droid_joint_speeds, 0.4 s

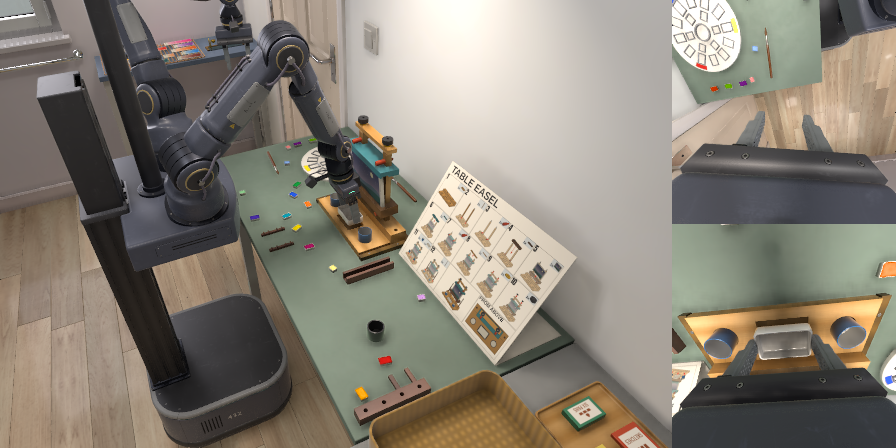R joints -9 46 -16 111 -31 15 27, 465 -209 54, 17 0 -99, 1 100 0, 77. L joints -54 -10 -57 109 -29 77 79, 334 335 330, 1 0 -100, -96 26 -1, 54. Torso joints 573. Base. Camera -22 -1257 911, 31 73 -62, 91 -41 -4

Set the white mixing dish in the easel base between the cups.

[0.01, 0.01, 0.00, 0.00, 0.00, -0.01, -0.01, 0.35, 0.00, 0.00, 0.00, 0.00, 0.00, 0.00, 0.00, 0.51, 0.000, 0.000, 0.000, 0.000]
